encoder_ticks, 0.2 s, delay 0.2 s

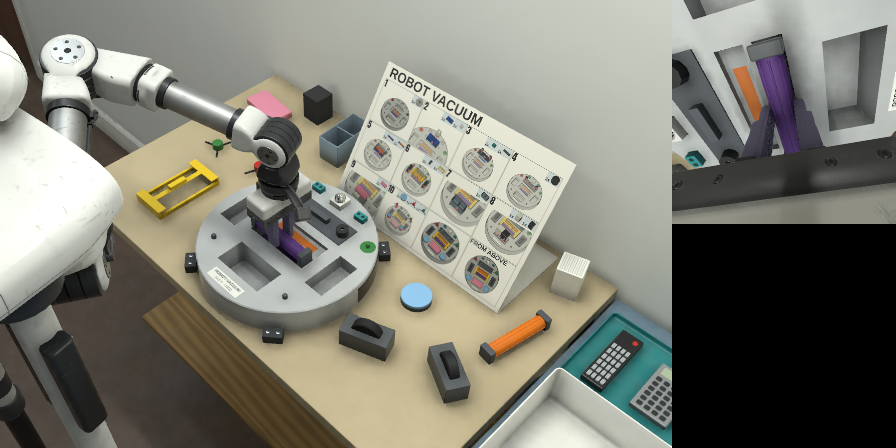R joints -52 105 94 129 81 80 23, 607 -73 882, 1 4 -100, -99 15 0, 24. Torso joints 604. Base. Camera -98 -742 1906, 55 42 -72, 61 -79 0
1459,3241,3113,3513,2974,2959,2309,24,604,0,0,2048

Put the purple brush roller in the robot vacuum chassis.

1458,3233,3121,3514,2984,2950,2309,14,604,0,0,2048
